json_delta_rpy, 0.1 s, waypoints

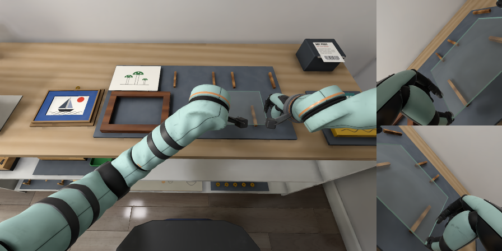R 480 -240 823, 3 0 -100, 100 -1 3, 16, tips 11 20 104, 12 60 105, 5 36 61. L 482 -52 823, 2 0 -100, -100 1 -2, 17, tips 11 -19 104, 13 -60 105, 5 -36 61. Base. Head 0 46. Camera 194 -2 1255, 51 0 -86, 0 -100 0

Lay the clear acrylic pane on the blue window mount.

{"right": {"position": {"x": -0.2, "y": 1.3, "z": 0.6}, "rotation": {"roll": 0.4, "pitch": -0.1, "yaw": 0.1}, "thumb": {"thumb_x": 2.3, "thumb_y": -0.3, "thumb_z": 0.1}, "index": {"index_x": 0.5, "index_y": -0.4, "index_z": 0.0}, "middle": {"middle_x": -0.1, "middle_y": 0.0, "middle_z": -0.3}}, "left": {"position": {"x": -0.5, "y": -1.3, "z": 0.5}, "rotation": {"roll": 0.3, "pitch": -0.7, "yaw": -0.2}, "thumb": {"thumb_x": 1.7, "thumb_y": 0.4, "thumb_z": 0.1}, "index": {"index_x": 0.5, "index_y": 0.3, "index_z": 0.0}, "middle": {"middle_x": -0.1, "middle_y": -0.3, "middle_z": 0.5}}, "base": {"forward": -0.1, "left": -0.9, "turn_left": 0.0}, "head": {"pan": 0.4, "tilt": -0.1}}
